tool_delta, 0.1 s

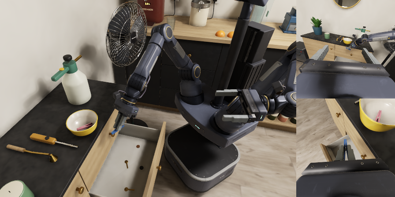R -143 653 575, -41 76 -51, -77 2 64, 11. L 256 431 479, -99 7 8, 8 -5 100, 110. Camera 1110, 0 64 77, 100 0 0

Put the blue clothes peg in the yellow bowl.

R542517468493501507489 L500500500500500500500
